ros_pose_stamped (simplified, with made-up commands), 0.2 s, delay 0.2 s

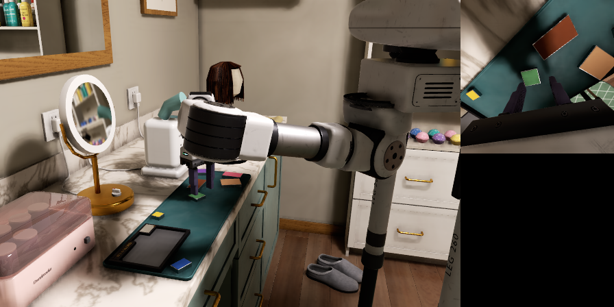R 583 -241 37, 0 0 -100, -74 -67 0, 48. Camera 612 737 444, -10 -95 -30, -99 10 1
pose: {position: {x: 0.5829, y: -0.2406, z: 0.0374}, orientation: {x: 0.915, y: -0.403, z: 0.000, w: 0.001}}
gripper: {position: 0.0478}

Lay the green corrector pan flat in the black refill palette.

pose: {position: {x: 0.5927, y: -0.2354, z: 0.0291}, orientation: {x: 0.913, y: -0.407, z: 0.000, w: 0.001}}
